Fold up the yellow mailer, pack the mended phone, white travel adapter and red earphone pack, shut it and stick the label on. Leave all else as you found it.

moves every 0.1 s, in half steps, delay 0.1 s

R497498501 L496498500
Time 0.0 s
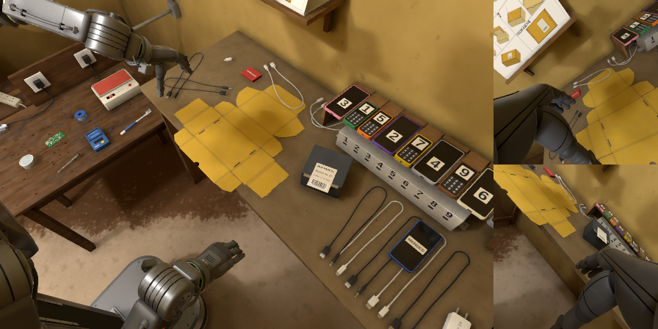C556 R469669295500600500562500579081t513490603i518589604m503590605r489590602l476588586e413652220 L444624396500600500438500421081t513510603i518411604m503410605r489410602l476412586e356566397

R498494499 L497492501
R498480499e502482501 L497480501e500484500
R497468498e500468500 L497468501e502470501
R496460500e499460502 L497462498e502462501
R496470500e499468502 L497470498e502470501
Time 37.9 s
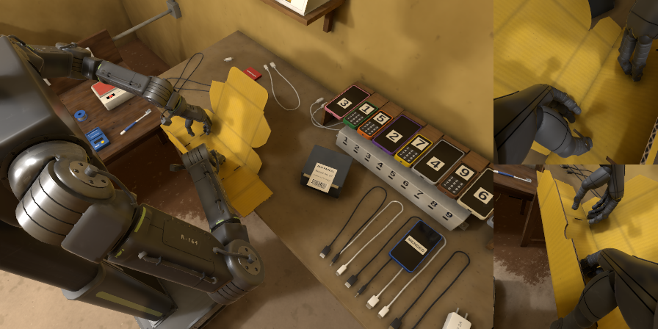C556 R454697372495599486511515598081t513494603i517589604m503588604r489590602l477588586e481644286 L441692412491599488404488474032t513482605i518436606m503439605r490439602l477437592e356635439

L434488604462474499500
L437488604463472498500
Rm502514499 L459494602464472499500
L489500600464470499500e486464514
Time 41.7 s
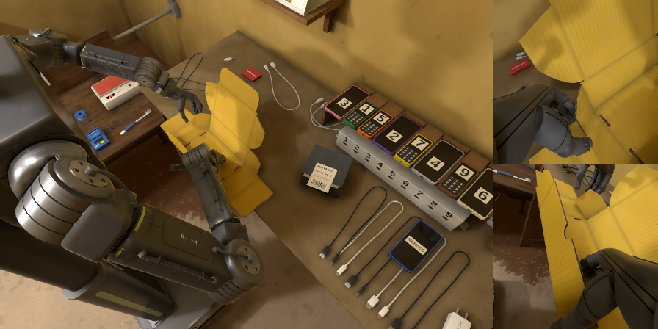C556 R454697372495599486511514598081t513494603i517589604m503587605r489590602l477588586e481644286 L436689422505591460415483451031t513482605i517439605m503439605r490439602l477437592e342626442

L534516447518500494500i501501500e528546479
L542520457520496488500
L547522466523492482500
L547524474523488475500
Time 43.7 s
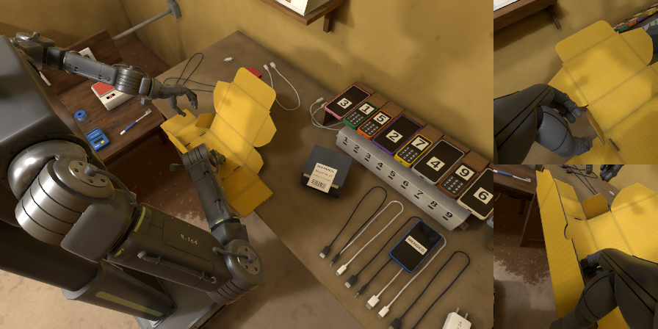C556 R454697372495599486511514598081t514494603i517589604m503588605r489590602l477588586e481644286 L436676423531594484418518445031t513482605i518439605m503439605r490439602l477437592e333624439

Rt499500500
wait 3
L503504505
hold
L503502505
Rm503512500
Rt499500500
hold
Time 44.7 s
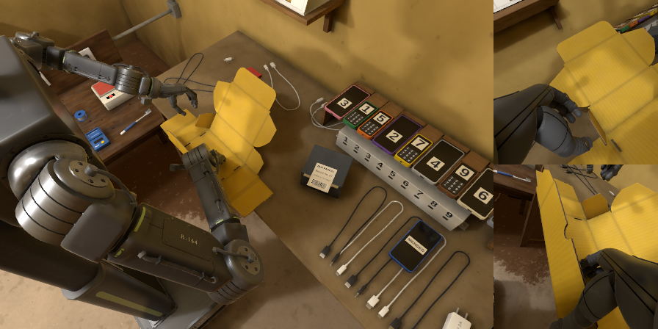C556 R454697372495599486511514598081t513494603i517589604m503588604r489590602l477588586e481644286 L436676423531594484418518445031t513482605i518439605m503439605r490439602l477437592e333624440

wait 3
L466506482503502490500
L430510462508504478500
L398512444511506468500
L389514436512510463500
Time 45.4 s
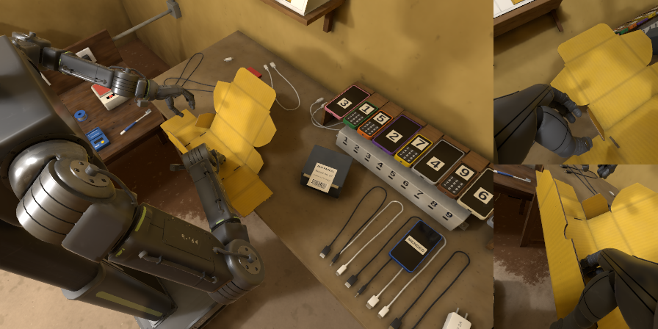C556 R455697372495599486511514598081t513493603i517589604m504587604r489590602l477588586e481644286 L432677421535593486419522446031t513482605i518439605m503439605r490439602l477437592e329623438

L407530443509510468500e420476452
L432550456506510477500e446500455
L464568475503506487500e473528457
Rm504511501 L488576493e491544461
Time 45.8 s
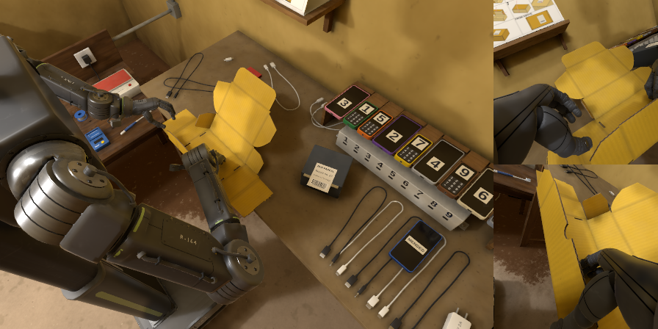C556 R454697372495599486511515598081t513493603i517589604m503588604r489590602l477588586e481644286 L418680412551586489423540451031t513482605i518439605m503439605r490439602l477437592e315619430

L509560511500502497500e506544474
L526538522
L538520529
L544510532
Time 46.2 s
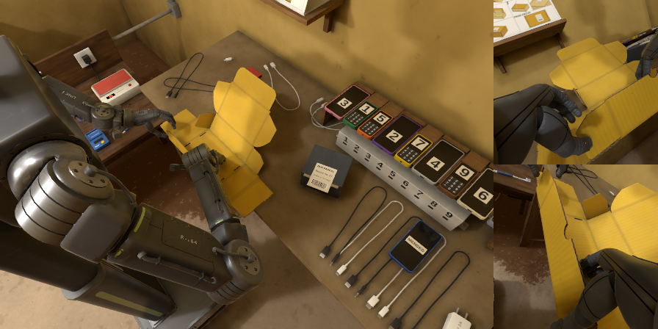C556 R454697372495599486511514598081t513493603i517589604m503588605r489590602l477588586e481644286 L418690412553584489423543452031t513482605i518439605m503439605r490439602l477437592e315626425

L548508530
L552506525
L561506514t499499500
L570504504t499497500
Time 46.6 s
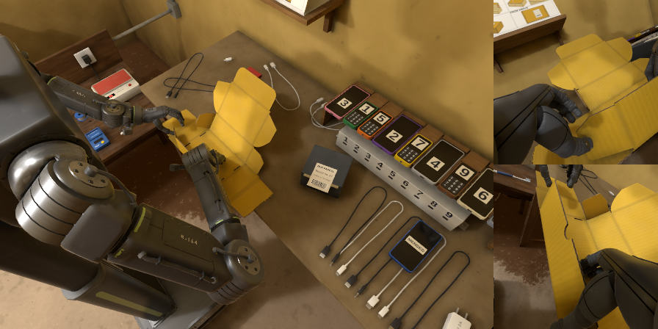C556 R454697372495599486511514598081t513493603i517589604m503588605r489590602l477588586e481644286 L423691416553584489423542452033t513485605i518439605m503439605r490439602l477437592e319629426

Rt500498500 L574504489t501494500
Rt500497500 L574502474497500503500t503493500
L566498461490500515500t505492500
Rt499501500m506510500 L555498453483502527500
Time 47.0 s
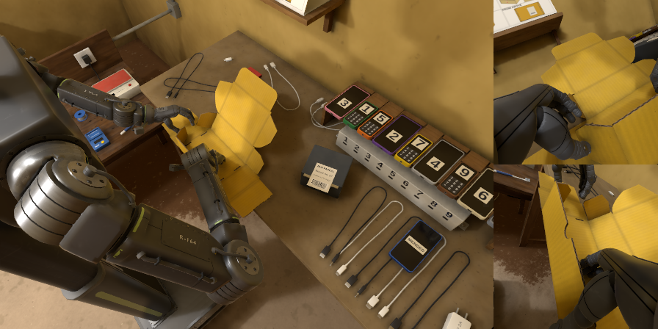C556 R454697372495599486511514598081t514491603i517589604m502589605r489590602l477588586e481644286 L433691415553584489423542452034t508486604i518439605m503439605r490439602l477437592e326635427

Rt499503501 L540498450476502538500t506493499
Rt499504501 L527500449474504543500t506495499m500495501
R500532497t499505502 L511498449473504548500m500496501
Rt498506502m506510501 L503498453474506543500t505499500e560486534
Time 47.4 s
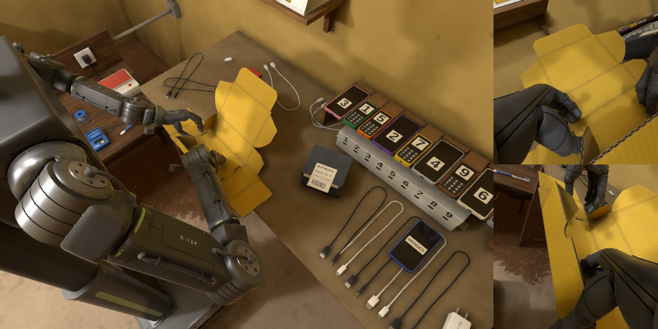C556 R454697372495599486511514598081t514491603i517589604m503589605r489590602l477588586e481644285 L440690407539590480418525449026t512478604i518439605m503440605r490439602l477437592e337636432

Rt498504501m506510501 L502498478486504523500t503502500
Rt498502500 L504498508503500497500t501503501m500501500
Rt499500499 L499492536515498476500t500504501
Rt499499499 L490486549521496465500t499504501
